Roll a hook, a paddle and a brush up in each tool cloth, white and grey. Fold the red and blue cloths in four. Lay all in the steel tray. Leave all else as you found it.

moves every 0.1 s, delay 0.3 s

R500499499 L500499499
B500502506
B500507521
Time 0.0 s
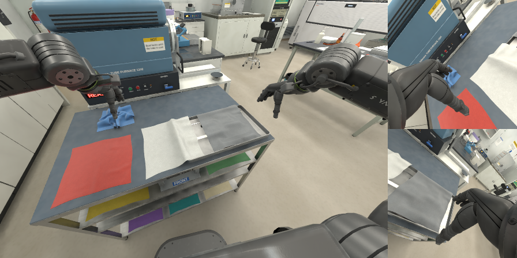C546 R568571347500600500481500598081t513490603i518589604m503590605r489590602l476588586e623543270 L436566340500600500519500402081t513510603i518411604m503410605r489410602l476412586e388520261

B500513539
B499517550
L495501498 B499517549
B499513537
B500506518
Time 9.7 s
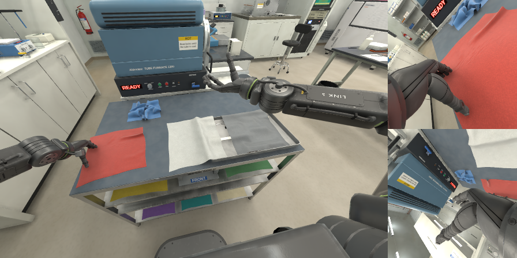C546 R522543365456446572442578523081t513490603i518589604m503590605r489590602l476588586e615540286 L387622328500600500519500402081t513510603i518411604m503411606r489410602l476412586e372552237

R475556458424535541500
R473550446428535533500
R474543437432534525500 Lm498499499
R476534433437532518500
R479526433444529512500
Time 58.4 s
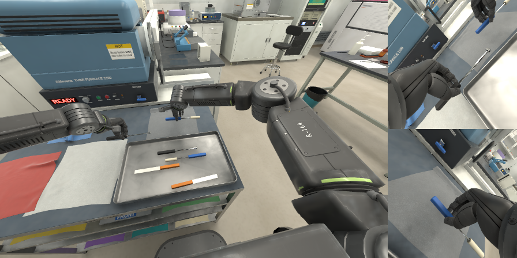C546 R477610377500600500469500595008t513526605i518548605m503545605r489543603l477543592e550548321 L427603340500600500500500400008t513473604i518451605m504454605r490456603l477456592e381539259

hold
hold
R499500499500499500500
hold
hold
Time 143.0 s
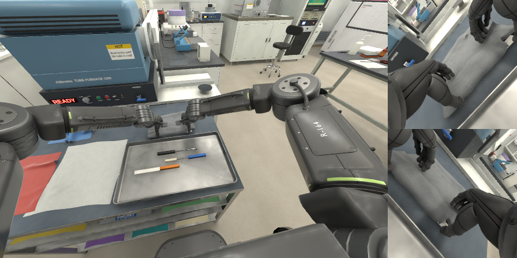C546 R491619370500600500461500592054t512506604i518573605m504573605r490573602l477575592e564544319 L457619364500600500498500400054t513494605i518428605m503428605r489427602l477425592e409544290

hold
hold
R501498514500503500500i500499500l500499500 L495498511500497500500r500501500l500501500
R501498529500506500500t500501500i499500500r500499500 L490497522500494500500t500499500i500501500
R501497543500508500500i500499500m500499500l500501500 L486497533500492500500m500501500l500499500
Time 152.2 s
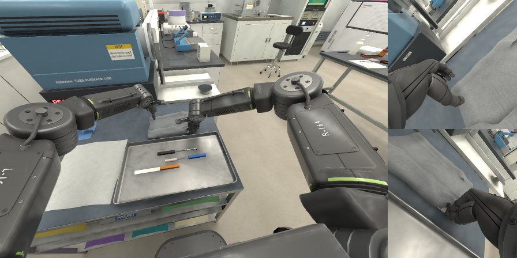C546 R498623365503599486482514597000t511540603i519540605m502538605r490538602l476540592e564544319 L447614388500600500518500402050t513492605i518430605m503429605r489429602l477428592e423550297

R495500498
hold
hold
hold
hold
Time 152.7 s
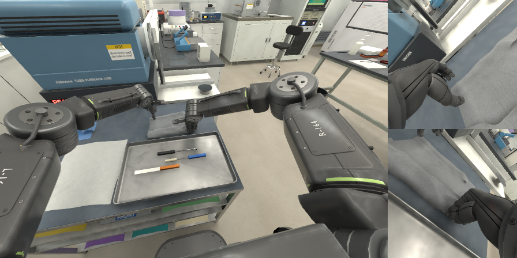C546 R495623365503599486482514597000t511540603i518539605m502539605r490538602l476540592e562544320 L447614388500600500518500402050t513492605i518430605m503429605r489429602l477428592e423550297

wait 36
R504496498
R508492497t504514494i499490496m502495497r500501500
R509486498t503502498i500502500m501502499r499506500l499505500
R508481500t502487502i501514502m501513500r499515500l500515500
R507478502t503478502i501519501m500520500r500521500l500524500
R505477503t502487503i501507501m500505501r500506501l501504500
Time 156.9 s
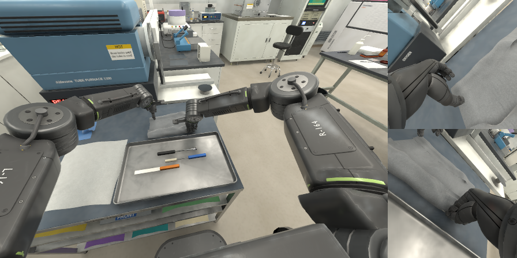C546 R495622364503599486482514597000t510540603i517540605m502539606r490538602l476540592e563544320 L447614388500600500518500402050t513492605i518430605m503429605r489429602l477428592e423550297

R503481509501500500500t501497500i500501499m501501499r501500500l501500499
R502486515502500500500t500497500i500502499m501503499r501502500l501501499e496496500
R501492520503500501500t500490499i500510499m500512499r501508499l500509500e493499501
R500494523504500501500t500485500i500516500m500514500r500513500l500514500
R499494524504500501500t500486500i500514500m500514500r500511500l500514500
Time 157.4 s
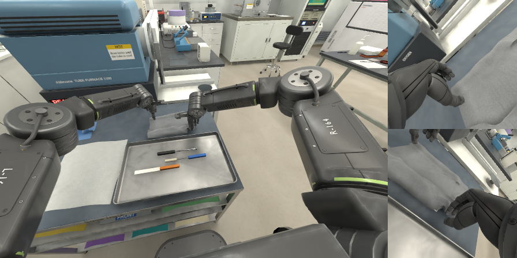C546 R498616365502599487481514597016t513524605i518554606m503553606r489554603l476555592e566540319 L447614388500600500518500402050t513492605i518430605m503429605r489429602l477428592e423550297

R498494524505500501500r500510500
R498494524505500501500
R499495523505500501500m500501500
R500496517
hold
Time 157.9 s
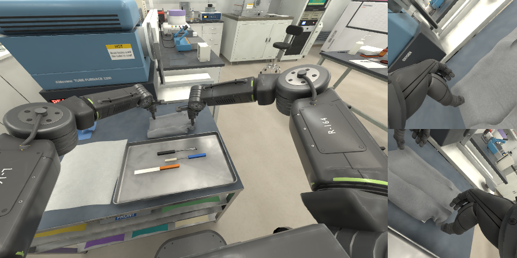C546 R498612373502600490481510598045t513511605i518569605m503568605r490566602l476570592e563540319 L447613388500600500518500402050t513492605i518430605m503429605r489429602l477428592e423550297

hold
hold
hold
R495503509502500500500t500503500i500497500m500497500r500497500l500497500 L500502498t500498500i500503500m500503500r500503500l500502500
R490508519503500500500t500509500i500492500m500492500r500492500l500492500 L501505498502500501500t500492500i500509500m500509500r500508500l500508500
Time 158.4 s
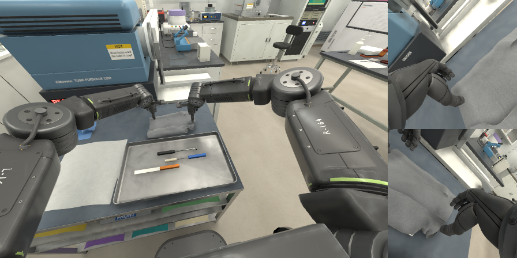C546 R498611381501600495481505598050t513508605i518571605m503571605r490571602l477572592e562541319 L447613388500600500518500402050t513492605i518430605m503429605r489429602l477428592e423550297

R486512528504500501500t500502500i500499500m500499500r500494500l500495500 L501508498t500498500i500501500m500501500r500507500l500506500
R485514531505500501500t500509499i500496500m500498500r500495500l500496500 L502509498503500501500t501491499i500504500m500502499r500506500l500505500
R485514533506500501500t500503500i500496500m500496500r500497500l500497500 L502509498503500500500t500497500i500504500m500504500
R485513533506500501500t500504500i500495500m500495500r500496500l500496500 L502509497503500500500t500496500m500505500r500504500l500504500
R485513533506500501500t500503500i500495500m500495500 L502509497503500500500t500497500i500504500m500505500e503503502
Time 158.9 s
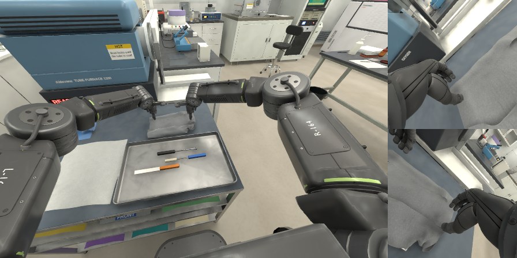C546 R495613387500600497481503598041t513513605i518566605m503566605r490564602l477566592e557544320 L447615388499600501518502402041t513488605i518434605m503434605r489436602l477434592e423550297

R485513531506500501500t500505499m500499500 L501509497503500501500t500494499i500503499m500501499
R489512523505500501500t501514497i500493498m500497499 L501508498t501485497i500507499m500503499
R494509513t500502500i500498500m500499500 L501507498t500499500i500501500m500501500
R498507504t500496501i500502500 L501506498t500494499i500504500m500503500
R500506500i500503501 L501506498t499507502i500497501m500500501
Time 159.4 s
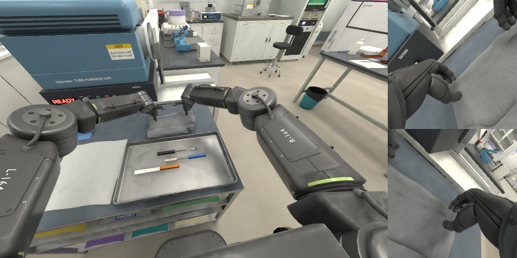C546 R489619400499600504481496598027t513520604i518559605m503561605r490560602l477562592e544554320 L448619388499600505518505402027t513480604i517441605m504439605r489440602l477438592e423551296

R501506499 L500506498
R501506499 L500506499
R500506498 L500506499
R500505498 L500505499t500501500
hold
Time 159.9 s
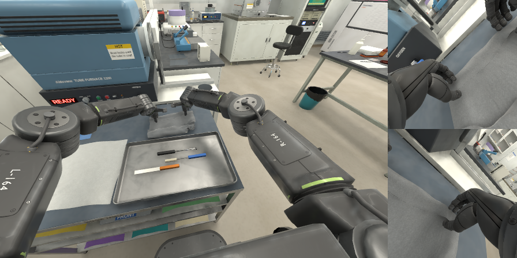C546 R488621402499600506481494598028t513519604i518559605m503560605r490560602l477562592e539559320 L448621387499600506518506402025t513478604i517442605m504441605r489440602l477438592e423552297

R501503498 L500503498
hold
hold
Lt500502500
hold
